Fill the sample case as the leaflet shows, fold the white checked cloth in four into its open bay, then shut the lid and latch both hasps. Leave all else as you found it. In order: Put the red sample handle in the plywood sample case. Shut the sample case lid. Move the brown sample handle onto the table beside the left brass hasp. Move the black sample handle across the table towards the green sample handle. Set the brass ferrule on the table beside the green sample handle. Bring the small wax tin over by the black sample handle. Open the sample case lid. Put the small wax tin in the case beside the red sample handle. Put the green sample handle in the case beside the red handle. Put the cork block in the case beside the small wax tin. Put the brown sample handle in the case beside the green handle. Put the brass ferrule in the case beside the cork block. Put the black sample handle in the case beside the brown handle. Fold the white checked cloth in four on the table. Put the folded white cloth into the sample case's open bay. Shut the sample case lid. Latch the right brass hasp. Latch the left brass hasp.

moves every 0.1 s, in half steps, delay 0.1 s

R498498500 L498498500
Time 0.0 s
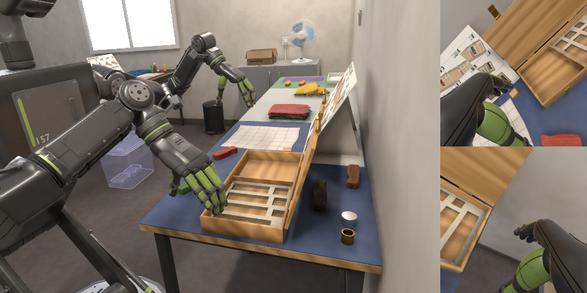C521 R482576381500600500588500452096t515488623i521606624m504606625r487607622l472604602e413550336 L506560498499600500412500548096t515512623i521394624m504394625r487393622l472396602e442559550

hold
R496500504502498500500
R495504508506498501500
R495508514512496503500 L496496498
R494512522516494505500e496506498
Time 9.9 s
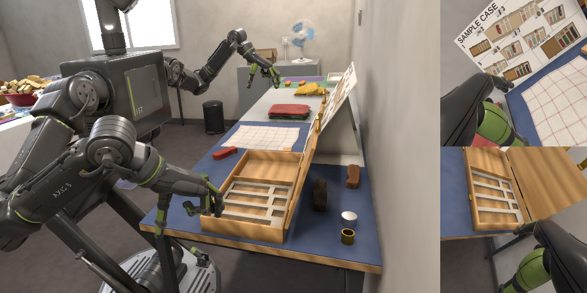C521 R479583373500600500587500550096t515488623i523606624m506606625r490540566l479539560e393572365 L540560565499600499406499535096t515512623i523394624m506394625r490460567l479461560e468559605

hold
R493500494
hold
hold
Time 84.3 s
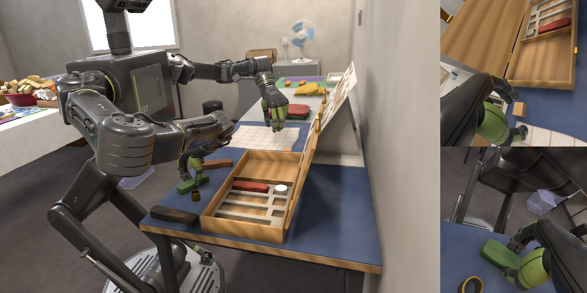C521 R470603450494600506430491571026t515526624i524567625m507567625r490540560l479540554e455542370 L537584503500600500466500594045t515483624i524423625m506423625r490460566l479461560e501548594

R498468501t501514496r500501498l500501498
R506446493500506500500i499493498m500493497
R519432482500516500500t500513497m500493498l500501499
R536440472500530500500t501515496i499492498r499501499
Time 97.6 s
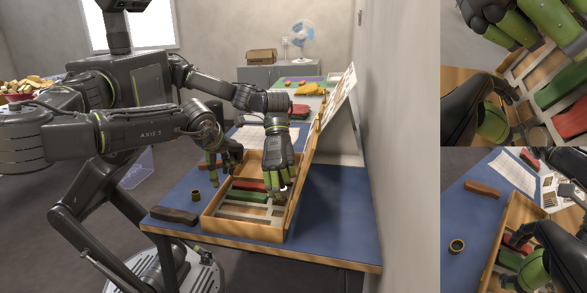C521 R494587425502600504544495590050t515514624i524579625m507579625r490540566l478539560e423530356 L528596417519598495533498594040t515481624i524425625m507425625r490458556l478458552e518560513

R492502616504468499500 L509468593500478506500r500502507l500501504e521496586
R486502616502468499500 L510482607501476508500l500501503e513506598
R483502615502468499500 L512488613501476508500r500500503
R484502613504468499500 L512486613501476508500r500500502l500500502
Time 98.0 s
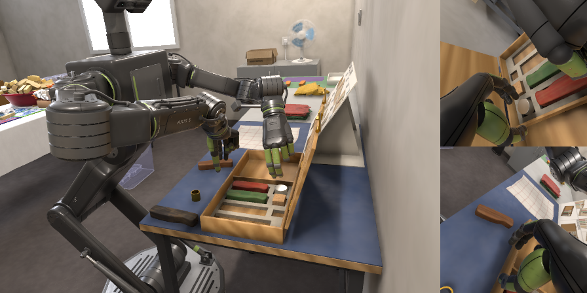C521 R493588450501600506520494598050t515514624i524579625m507579625r490540566l478539560e443530362 L530590437515599498517499599045t515483624i524423625m506423625r490460564l478461556e522559531

R484504606504470500500 L510488614501474508500r500500502l501500502
R485504597503474501500e580506560 L510488614501474508500
R487508573502480499500 L510490614499474509500l501500502
R490512548502486499500 L512488613498474507500
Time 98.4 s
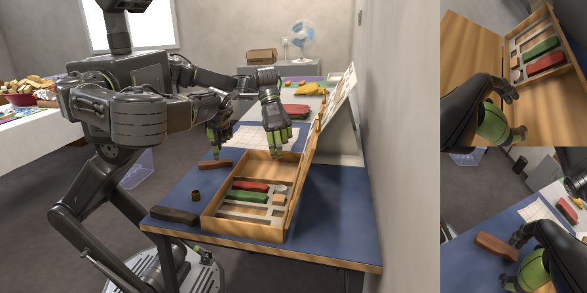C521 R490590472499600508500492600050t515514624i524579625m507579625r490540566l478539560e462532375 L532588462509600500498500600045t515483624i524423625m506423625r490459565l479461558e520559554

R494510524 L511488611500476506500l500500501
L511488609501476508500e457472601
L509488605499476509500e451466597
L508488602498478507500
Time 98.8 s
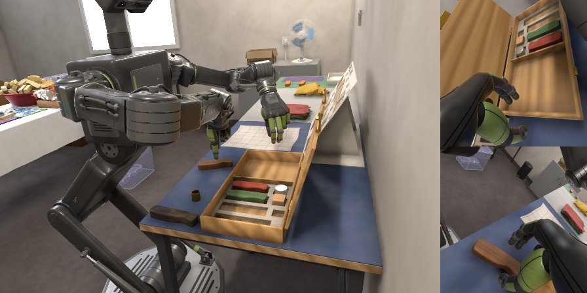C521 R489592476499600509495491600050t515514624i524579625m507579625r490540566l478539560e467533379 L535586486504600501480500598045t515483624i524423625m506423625r490460566l479461560e512556577

L507492589498480505500
L506492568500484504500
L503494537
R499498498 L500496511
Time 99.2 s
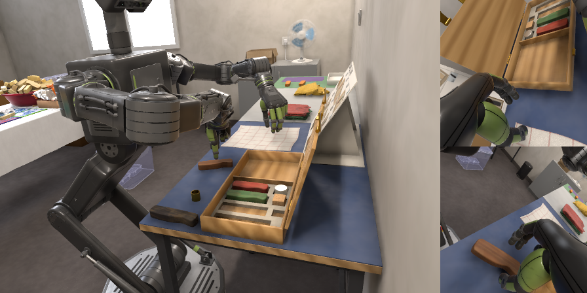C521 R489592476499600509495491600050t515514624i524579625m507579625r490540566l478539560e467533379 L536584503500600500467500594045t515483624i524423625m506423625r490460566l479461560e501549593

L497498499500500500500
hold
hold
hold
hold
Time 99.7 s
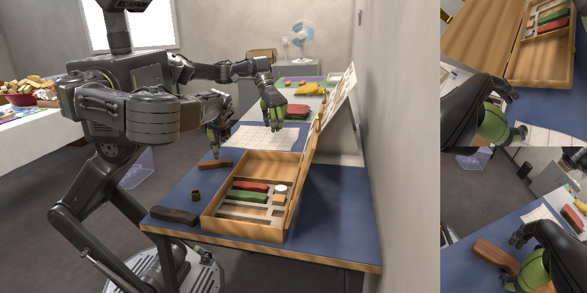C521 R489592476499600509495491600050t515514624i524579625m507579625r490540566l478539560e467533379 L536584504500600499467500594045t515483624i524423625m506423625r490460566l479461560e500548594

R497498497
L499498496
R497498497
hold
hold
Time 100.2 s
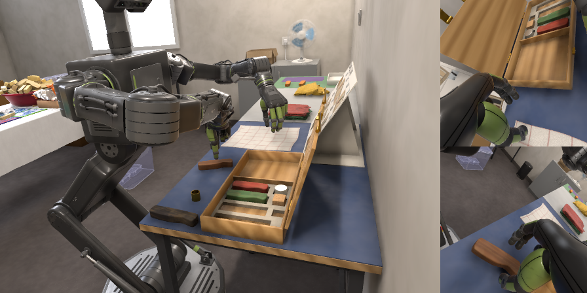C521 R489592476499600509495491600050t515514624i524579625m507579625r490540566l478539560e467533379 L536584503500600500467500594045t515483624i524423625m506423625r490460566l479461560e500549594

hold
R491508510
R487520522
R487532522
R490538514501500497500
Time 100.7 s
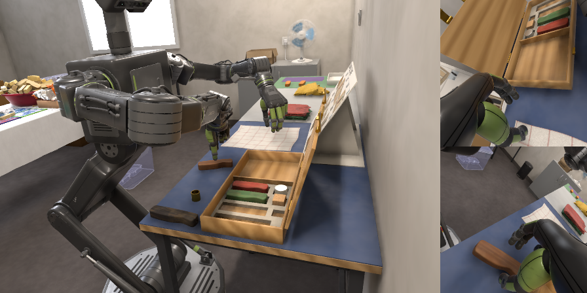C521 R488594478499600508495491600050t515514624i524579625m507579625r490540566l478539560e468534381 L536584503500600500467500594045t515483624i524423625m506423625r490460566l479461560e500549594

R494538507
R496534501
R497520499
hold
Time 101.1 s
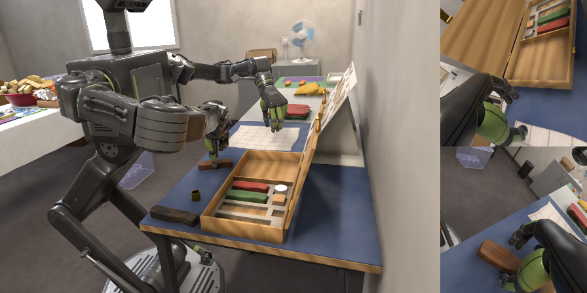C521 R487602480500600509495491599050t515514624i524579625m507579625r490540566l478539560e469539382 L536584503500600500467500594045t515483624i524423625m506423625r490460566l479461560e500549594

R497498499500500500500
Rt500507500i500494500m500495500
Rt500513500i500488500m500489500
Ri500488500m500489500
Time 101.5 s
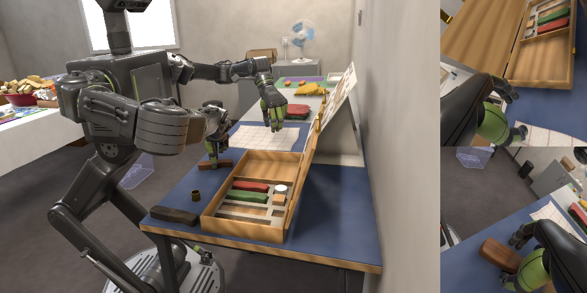C521 R487603480500600509495491599044t515517624i524576625m507577625r490540566l478539560e469540383 L536584503500600500467500594045t515483624i524423625m506423625r490460566l479461560e500549594

Rt500502500i499499500m500499500
Rt501512497i499495498m499496498r500500498l501500498
Rt502525492i498489497m499490496r500500497
Rt503533487i498483495m499484494l501500497
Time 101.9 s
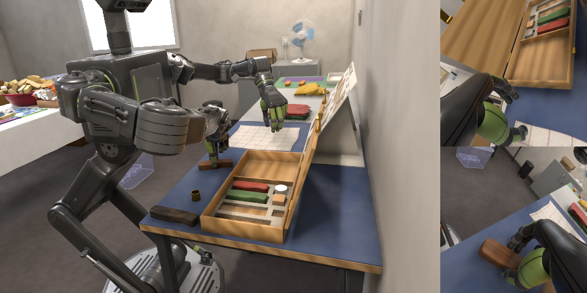C521 R487603480500600509495491599028t515526624i523569625m506570624r490540565l479539559e469539383 L536584503500600500467500594045t515483624i524423625m506423625r490460566l479461560e500549594

Rt503530488i498483495r500500497
Rt503530488i498482495m500484495r500500497l500500498
Rt503529489m500485495r500500497l500500498
Rt503528489i499483495m500486495r500500497l500500498
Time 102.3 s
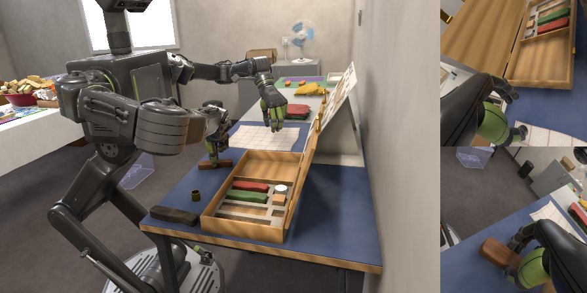C521 R487603480500600509495491599026t515528623i523569625m506569624r490540561l479540556e469540383 L536584503500600500467500594045t515483624i524423625m506423625r490460566l479461560e500549594

R497494499t502524491i499486496m499488496l500501498
R497474499t502522493i499488497m499490497r500501497l500501498
R500450494t502519494i498489497m499491497l500501498e498468494
R505434473500504500500t502518495i498490498l500501498e483456478
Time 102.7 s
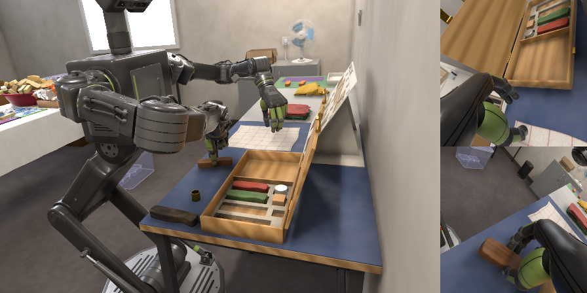C521 R487600480500600509495491599026t515527624i524568625m506569625r490540558l479541553e469538382 L536584503500600500467500594045t515483624i524423625m506423625r490460566l479461560e500549594

R512430446500508500500t502517495m500492497r499501499l500501498 Le500498500
R519454414500514500500i499490498
R527482390500518500500r500501499
R528500381501518502500t501519494i499490497r500502499
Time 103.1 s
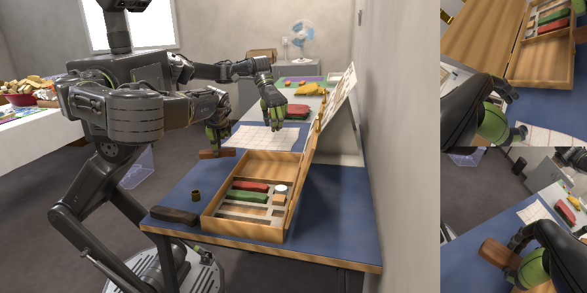C521 R490588466501600509503491600027t515527624i523568625m506568624r490541557l478542551e461530374 L536584503500600499467500594045t515483624i524423625m506423625r490460566l479461560e500548594

R530500380500518500500
R531500382498518501500t501520494i499489497m500491497
R531498382498520501500t502521494
R530498380500520500500t502522493i499488497m500490497e437496474
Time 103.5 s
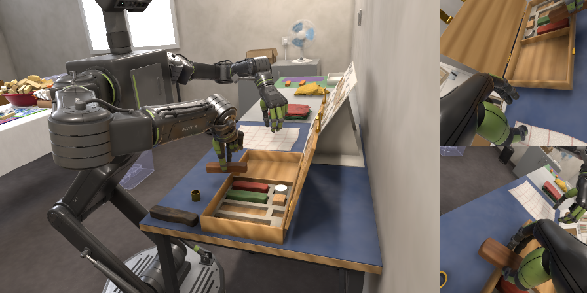C521 R497589440501600509517491598026t515527624i523568625m506568624r490543556l478542551e443534362 L536584503500600500467500594045t515483624i524423625m506423625r490460566l479461560e500548594

R528500381500518500500
R527504390497518499500i499489497
R523510406498516501500
R514528441498510501500t502521494m499491497
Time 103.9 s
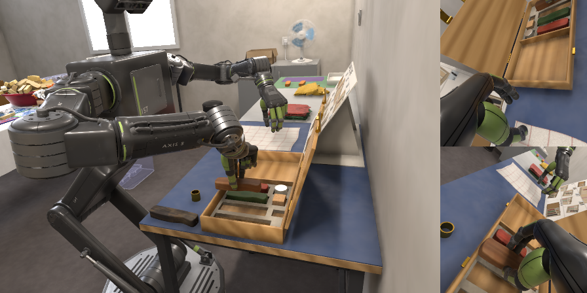C521 R503589416503600509530491595026t515527624i524568625m507568625r490543556l478542551e431534358 L536584503500600500467500594045t515483624i524423625m506423625r490460566l479461560e501549594

R505540475
R500530494
Rt502519494i498490497
hold
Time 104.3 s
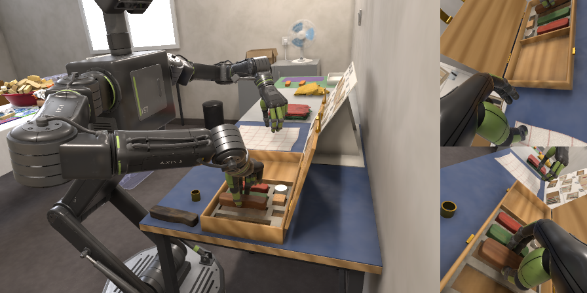C521 R504596410502600508533491594026t515527624i524568625m506569625r490543556l478542551e429537358 L536584503500600500467500594045t515483624i524423625m506423625r490460566l479461560e501549594

Rm500492497
hold
Rt502520494m500491497 L498498501
R501498502i499489497
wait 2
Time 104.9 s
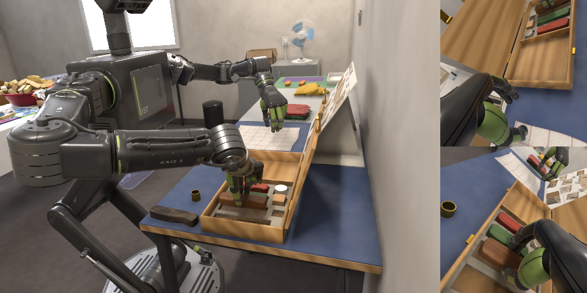C521 R505596410503600508533491594026t515527624i523568625m507568625r490543556l478542551e430537358 L536584503500600500467500594045t515483624i524423625m506423625r490460566l479461560e501549594

R498496501
hold
hold
R496500501499502498500
R495502504499504496500
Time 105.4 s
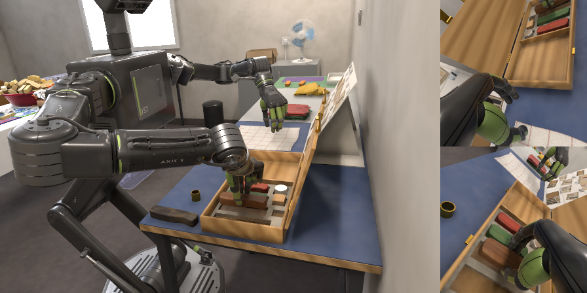C521 R505596410503600508533491594026t515527624i523568625m507568625r490543556l478542551e430537358 L536584503500600500467500594045t515483624i524423625m506423625r490460566l479461560e500549594

R494506502499504498500
R496510501
R498512501
R498512501
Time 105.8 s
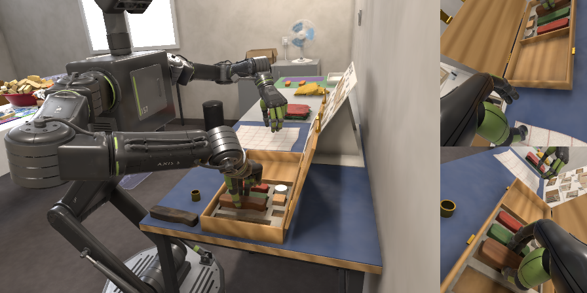C521 R504598410504600508535491593026t515527624i523568625m507568625r490543556l478542551e428537357 L536584503500600500467500594045t515483624i524423625m506423625r490460566l479461560e500549594

R498512501
R498510501
hold
R498500501
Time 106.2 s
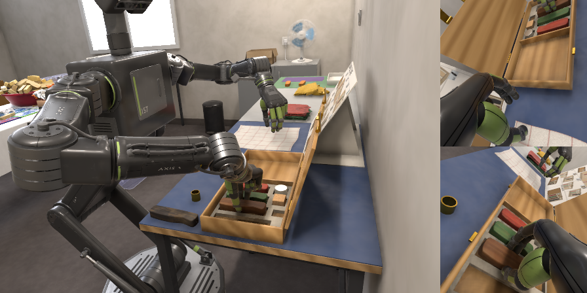C521 R504600410504600508535491593026t515527624i523568625m507568625r490543556l478542551e429539358 L536584503500600500467500594045t515483624i524423625m506423625r490460566l479461560e501549594

hold
hold
Rt502515496i499492498m499493498 L478500476501512497500
Rt501505499i500497499m500498499 L456504450502528493500t501494499i500502500m500503499l500500499
Rt500499500i500501500m500501500 L439508429503540490500t500497500m500502500l501500500
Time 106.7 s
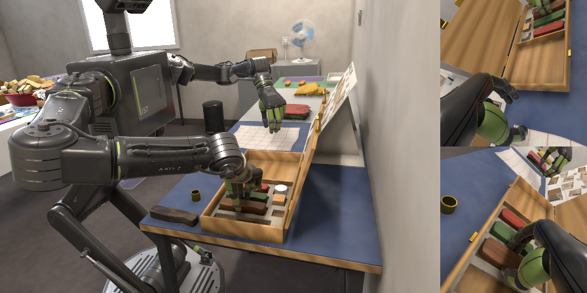C521 R504600411504600507535492593027t515526624i523568625m506568625r490543556l478542551e429539358 L533585500501600500473500596045t515483624i524423625m506423625r490460566l479461560e501550593

R499492498t500497500i500503500m500503500 L431508417503548490500t501493500i500503500m500503500l500500499
R497476499t500497500i500504500m500504500e495484498 L426508410500552489500t500501500i500499500m500499500l500500501
R495458493500504500500t500500499i500501500m500501500 L422510410500552489500t500502500i500501500m499500500
R483450477500514500500t500494500i500505500m500505500r500498504l500499503 L422510410498552490500m500499500
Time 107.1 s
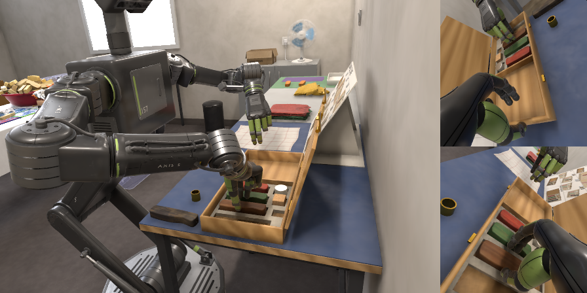C521 R504597410504600508535491593034t515523624i524572625m507572625r490543556l478542551e429538358 L519587482509600499508500600038t515479624i524425625m506425625r490460566l479461559e510556580

R468454454498524501500t500494500r500499504 L422510410498554490500i500501500m500501500
R455462431496534501500r500498507l501498506 L422508410496554489500
R448472419495542504500i500502500 L420510410496554489500
R446478413496546506500r500500503l500500503 L422510412494552489500
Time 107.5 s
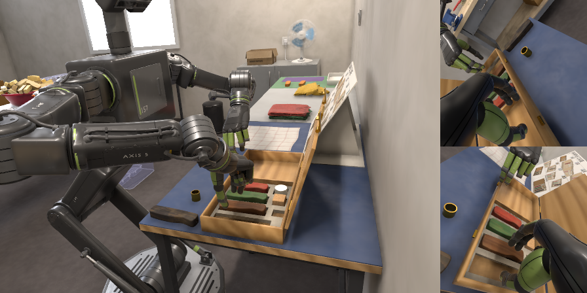C521 R497589398505600505554493584043t515518624i524576625m507576625r490541562l478540556e416533355 L503589462515599493547500588040t515481624i524426625m506426625r490460566l479461560e517562559

R448478413496544506500r500500502l500500502 L425510413493552492500
R450480418498542505500r500500502l500500502 L426510415491552493500
R454482428498540505500 L429510418491550493500
R462484439497532503500r500500502 L438508431493544494500
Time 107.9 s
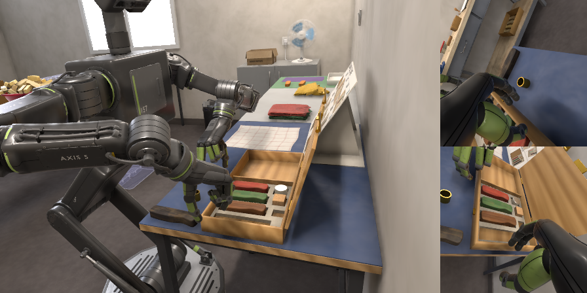C521 R486585380502600502578497562044t515517624i524577625m507576625r490541565l478539559e396532356 L487592442516597481577499564040t515481624i524426625m506426625r490460566l479461560e519566536

R471486455497524503500 L453504447494534496500
R485492476499514503500 L472502472496520500500
L491500493
hold
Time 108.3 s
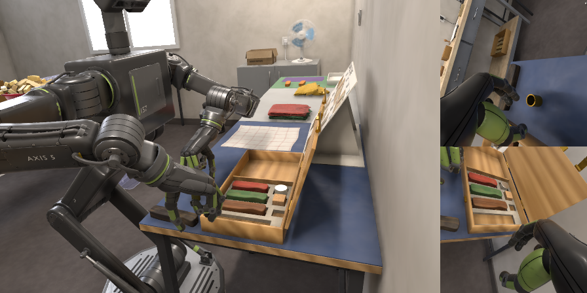C521 R480583371500600501587499549044t515517624i524577625m506576625r490541566l478539559e387531358 L478593432514596475589499546040t515481624i524426625m506426625r490460566l479461560e517566521

hold
hold
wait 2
L500498504
R499496503
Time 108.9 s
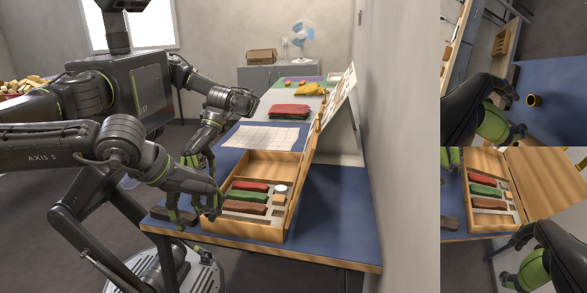C521 R481583371500600501587500549044t515517624i524577625m506576625r490541566l478539559e387531358 L478593432514596474588500547040t515481624i524426625m506426625r490460566l479461560e517566521

hold
hold
hold
L484506504
R499498503 L470516505
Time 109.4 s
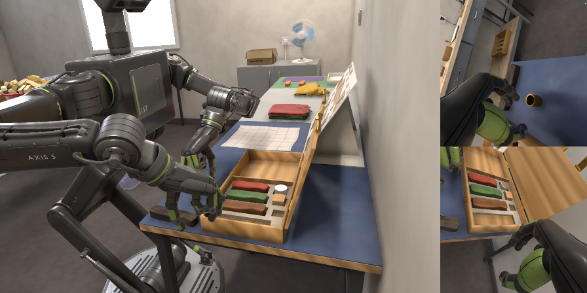C521 R481583371500600501587500550044t515517624i524577625m506576625r490541566l478539559e387531358 L478593433514596474588500547040t515481624i524426625m506426625r490460566l479461560e517566521

L470528505
L478536504
L488538502
L494536502
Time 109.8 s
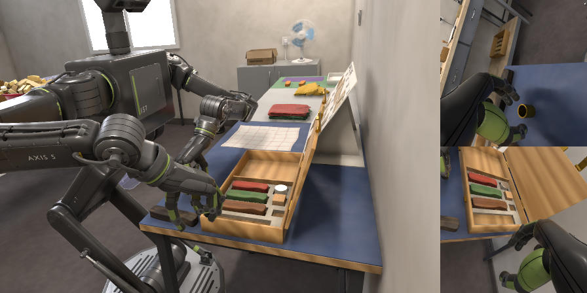C521 R481583371500600501587500549044t515517624i524577625m506576625r490541566l478539559e387531358 L472600433514596475588500547040t515481624i524426625m506426625r490460566l479461560e515570521

L499522503
hold
hold
Lt500495500i500505500m500505500
Lt500489500i500511500m500512500
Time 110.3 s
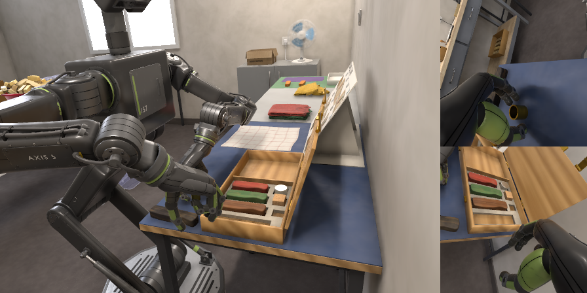C521 R481583371500600501587500549044t515517624i524577625m506576625r490541566l478539559e387531358 L472604433514596474588500547040t515481624i524426625m506426625r490460566l479461560e514573522

Lt500489500i500511500
Lt500490500i500505500m500505500
Lt500501500i500502500m500504500
Lt501491497i499506498m500505498r500500499l500500499
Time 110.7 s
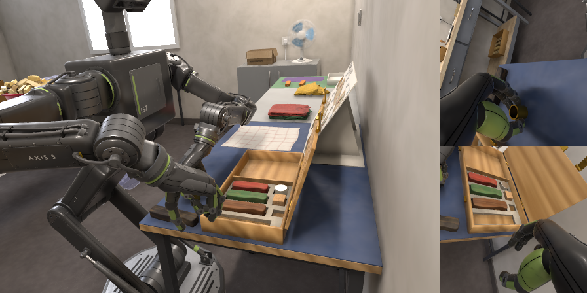C521 R481583371500600501587500549044t515517624i524577625m506576625r490541566l478539559e387531358 L472604433514596474588500547020t515471624i524436625m506437625r490460566l479461560e514573522

Lt502478492i498513496m499511495r500500497l501500497
Lt504469487i497515494m499513493
Lt503471488r500500497l501499497
Lt503471488i498516494m500514494r500500497l501500497
